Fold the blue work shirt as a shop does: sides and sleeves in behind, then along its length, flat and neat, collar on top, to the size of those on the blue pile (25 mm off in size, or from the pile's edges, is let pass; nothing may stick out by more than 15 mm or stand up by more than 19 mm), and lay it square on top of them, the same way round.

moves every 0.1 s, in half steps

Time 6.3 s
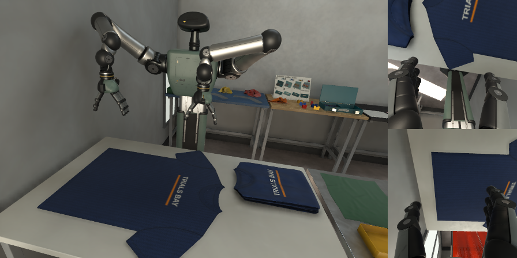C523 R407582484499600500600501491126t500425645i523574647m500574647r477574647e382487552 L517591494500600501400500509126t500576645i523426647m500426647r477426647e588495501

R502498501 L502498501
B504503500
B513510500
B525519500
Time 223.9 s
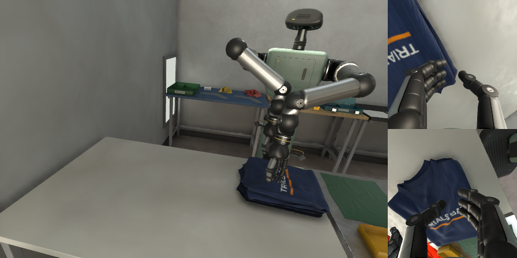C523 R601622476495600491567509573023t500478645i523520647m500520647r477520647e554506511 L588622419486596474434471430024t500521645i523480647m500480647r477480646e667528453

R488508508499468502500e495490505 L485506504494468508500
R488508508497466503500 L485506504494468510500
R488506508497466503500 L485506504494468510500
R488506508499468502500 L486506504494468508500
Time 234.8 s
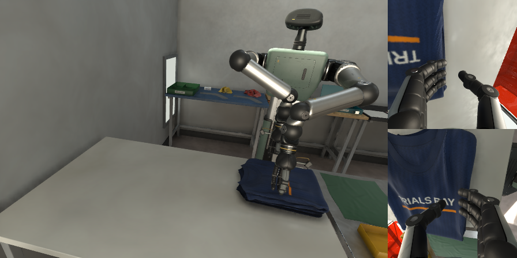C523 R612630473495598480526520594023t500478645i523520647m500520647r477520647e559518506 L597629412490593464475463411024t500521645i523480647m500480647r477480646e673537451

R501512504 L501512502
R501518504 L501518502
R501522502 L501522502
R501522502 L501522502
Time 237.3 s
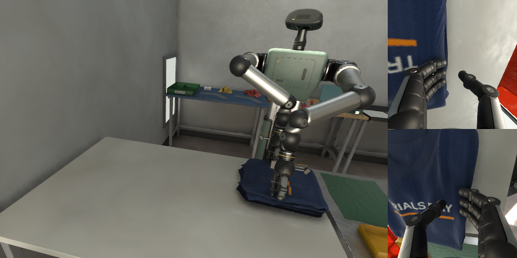C523 R613636473494598480526520594026t500478645i523522647m500523648r477522647e560524505 L597636411490593464475463411025t500521645i523479647m500479647r477479647e672540452

R502472501i500499500m500498499 L503470503i500501500r500501500
R506478500i500498499 L505478503
R514484498 L513486501502500499500r500501499
R522488496m500499500 L522488496
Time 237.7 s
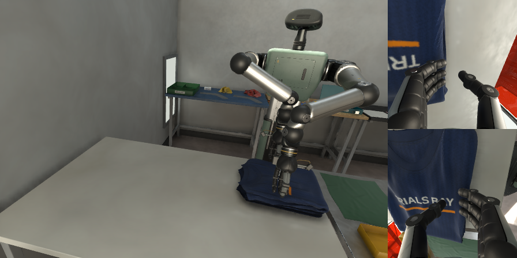C523 R615632473494598480526521594024t500478645i523520646m500521647r477521647e560521505 L599632411490593465475463410024t500521645i523480647m500480647r477480647e674537451

R529490494 L529488492502500499500
R535490492e534496487 L535490492502500499500
R539492491e534494489 L541492491502500499500
R543492490 L543494492502500499500
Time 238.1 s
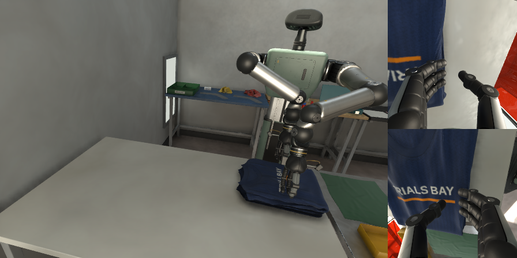C523 R623630471494598480526521594024t500478645i523520646m500520647r477521647e567520503 L607630409490594466475465410024t500521645i523480647m500480647r477480646e681536449

R539494491 L540496493
R531494492 L531494493502500499500
R520500497 L522498496
R515500500 L514498498
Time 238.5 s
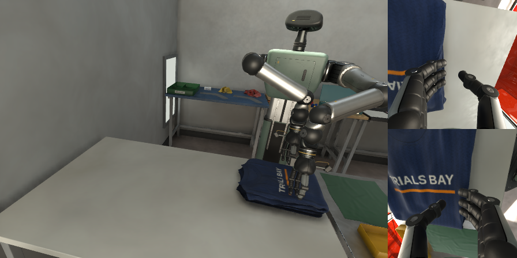C523 R629630468494598480526521594024t500478645i523520646m500520647r477521647e573521501 L614630407491594467475466409024t500521645i523480647m500480647r477480646e687536447

hold
R501498502
hold
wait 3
R497498503 L499498504
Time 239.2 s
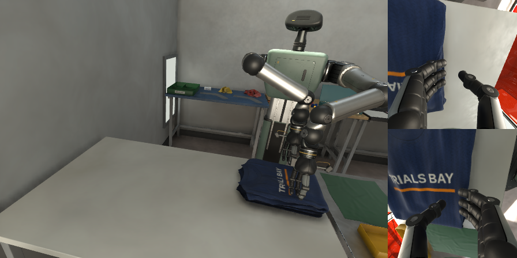C523 R629630468494598480526521594024t500478645i523520646m500520647r477521647e574521501 L614630407491594467475466409024t500521645i523480647m500480647r477480646e688536447

hold
hold
hold
R501502502 L499502502
R501508502 L499506502
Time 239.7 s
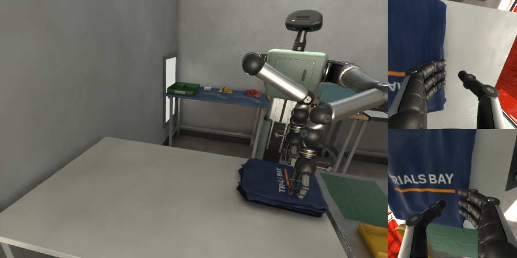C523 R629630468494598480526521594024t500478645i523520646m500520647r477521647e574521501 L614630407491594467475466409024t500521645i523480647m500480647r477480646e688536447

R499514504 L499514502
R499520504 L501520504
R499526504 L501526504
R501530504 L499528502
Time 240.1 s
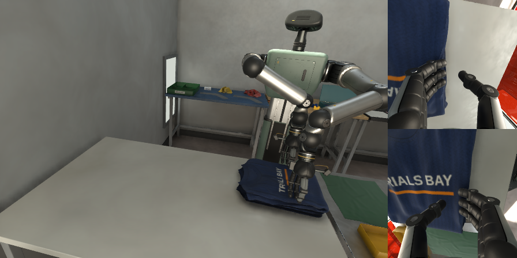C523 R629635469494598480526521594024t500478645i523520646m500520647r477521647e575524500 L614635407491594467475466409024t500521645i523480647m500480647r477480646e687538448

R501526502 L499524502
R499520504 L501518502
R499514502 L501514502
R501512502 L499512502
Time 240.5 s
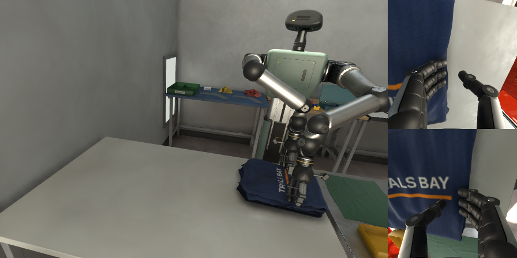C523 R629640469494598480526521594024t500478645i523520646m500520647r477521647e575528500 L614639407491594467475466409024t500521645i523480647m500480647r477480646e686541448

R501510502 L499510502
R499510502 L501510504
hold
R499500502i500501501 L501500502m500499500
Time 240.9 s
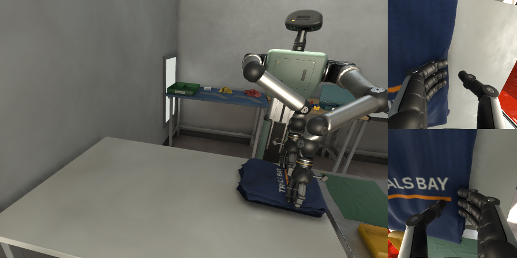C523 R629641469494598480526521594022t500478645i523519646m500519646r477519646e576529500 L614641407491594467475466409022t500521645i523482646m500481646r477481646e686542449

R498492501 L501492502i500498500r500498501
R498482501m500502500 L501482502i500497500m500498500
R499474502m500502500 L501474502i500497501r500498501
R501470504m500501500 L501468504
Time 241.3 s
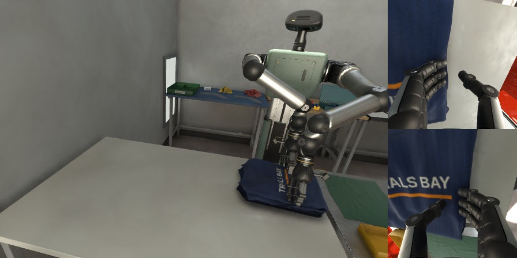C523 R629638469494598480526521594024t500478645i523520647m500520646r477520647e575527500 L614638407491594467475466409024t500521645i523480646m500480646r477480647e687540448

R501472504 L501470504i500500501
R503478503m500499500 L502476501i500501500r500501500
R508482500 L508482500m500501500
R515484496 L516486498
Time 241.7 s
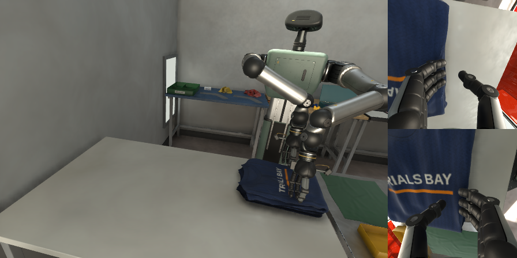C523 R630633469495598480526521594024t500478645i523520647m500520646r477520647e575524500 L615633407491594467475466409024t500521645i523479647m500479646r477480647e689538447

R525486491 L526486495
R533488491 L533486493
R539490489 L540488493
R542490488 L543492492
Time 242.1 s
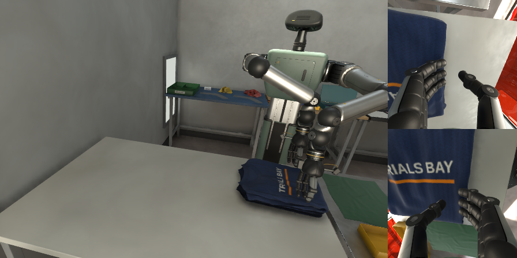C523 R637631466494598480526521594023t500478645i523520647m500520646r477520647e581523499 L622630405491594467475466409023t500521645i523479647m500480646r477480647e696536447

R541492489 L539494491
R533496491 L533494493
R521498494e522500498 L522496496
R512498497e518494499 L512498499
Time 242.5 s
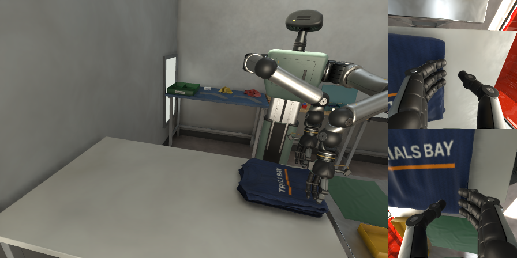C523 R644630463494598480526521594023t500478645i523520647m500520646r477520647e588524498 L629630403491594467475466409023t500521645i523479647m500480646r477480647e702535446

Re508498500 Le500496500
L502496501
hold
L501500504
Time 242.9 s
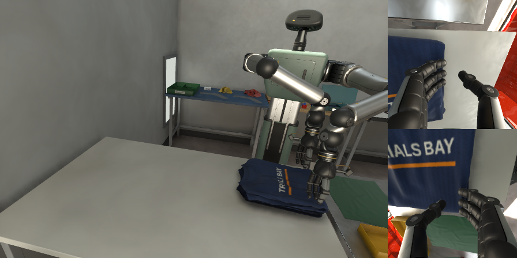C523 R645630463494598480526521594023t500478645i523520647m500520646r477520647e589523498 L630630403491594467475466409023t500521645i523479647m500480646r477480647e703534446

hold
hold
R501502502 L501502502
R501508502 L501508502
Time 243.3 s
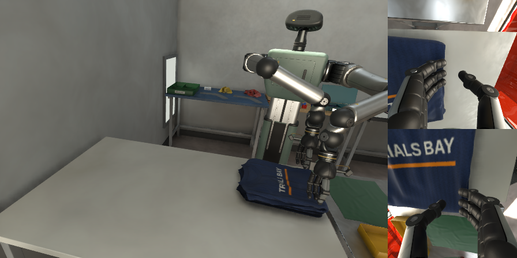C523 R645630462494598480526521594023t500478645i523520647m500520646r477520647e589523498 L630630403491594467475466409023t500521645i523479647m500480646r477480647e703535446

R501516502 L502516501
R501524502e499530498 L502522499
R501530502e494546502 L504528499
R501530502e496542501 L504530499
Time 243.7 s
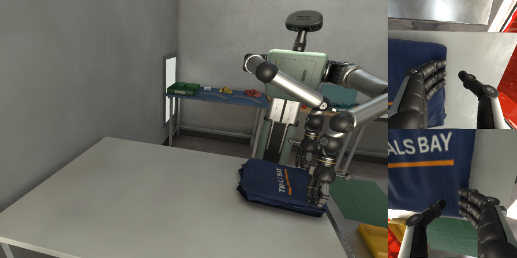C523 R645635462494598480526521594023t500478645i523520647m500520646r477520647e589529498 L631635402491594467475466409023t500521645i523479647m500480646r477480647e703538446

R501526502e504524501 L502526501
R501520502 L501520504
R501516502 L501514504r500499500
R501514504 L499512504
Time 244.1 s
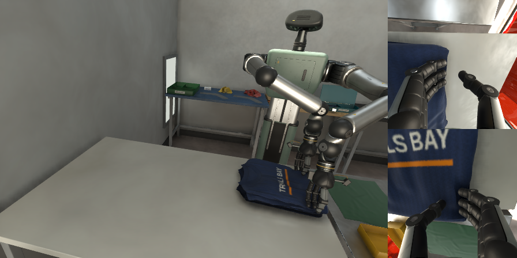C523 R645640462494598480526521594023t500478645i523520647m500520646r477520647e590533498 L631640402491594467475466409023t500521645i523480647m500481646r477481647e702540447

L499506502
R499502502i500501500m500501500 L501502502r500498500
R499492502m500502501 L501490502i500499500m500499501
R501480502 L501478502
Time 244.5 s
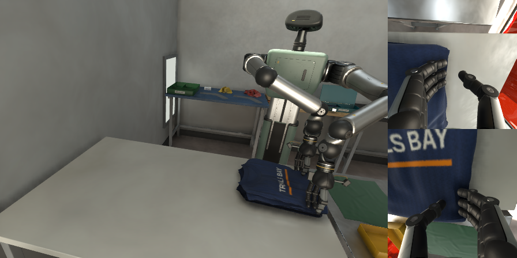C523 R645640462494598480526521594023t500478645i523519646m500519646r477519646e590533498 L631640402491594467475466409023t500521645i523481647m500481646r477481646e702540447

R501470502 L501470504r500498500
R501466502 L501464504
R499468502m500499500 L501466504r500500501
R499474504 L501474504r500501500
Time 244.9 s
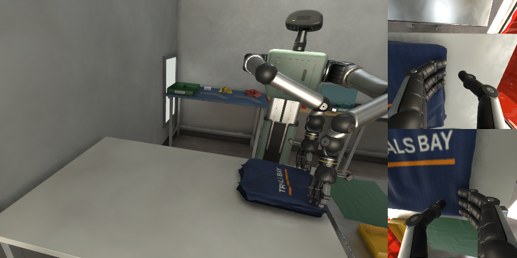C523 R646634462494598480526521594024t500478645i523520646m500521647r477520647e589529498 L632634402491594467475466409024t500521645i523480647m500480647r477479647e704537446

R501478504 L502478501r500501500
R501480502 L506480500
R502482501 L511482501
R503484503 L513484503
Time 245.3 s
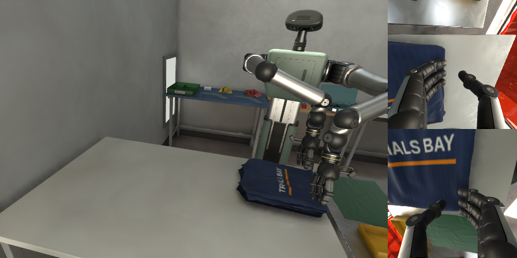C523 R646630462494598480526521594023t500478645i523520646m500520647r477520647e589527498 L633630402491594467475466409024t500521645i523480647m500480647r477480647e706535446

R504488505 L511488503
R504490505 L507490502
R501494504 L505492503
R499496502 L504494501
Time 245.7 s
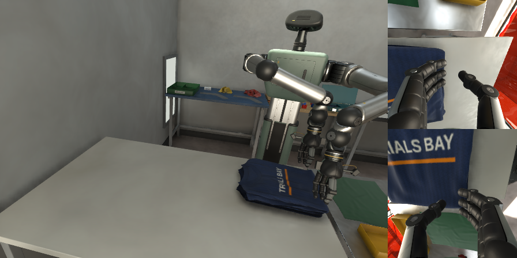C523 R647628462494598480526521594023t500478645i523520646m500520647r477520647e589526498 L635628402491594467475466409024t500521645i523480647m500480647r477480647e708534446

hold
hold
hold
R495496505 L493498506
R488496508 L486496508
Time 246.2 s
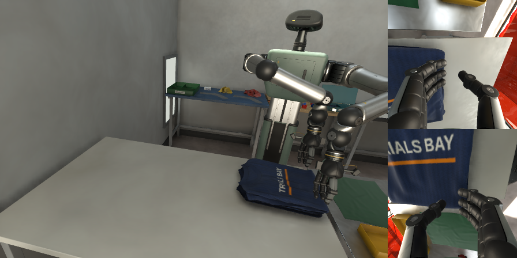C523 R647628463494598480526521594023t500478645i523520646m500520647r477520647e589526498 L635628402491594467475466409024t500521645i523480647m500480647r477480647e708534446

R477496513 L476494511498500501500
R465496518498500501500 L464494512
R454494523496500501500 L452494515
R447494525496500501500 L445494519498500501500
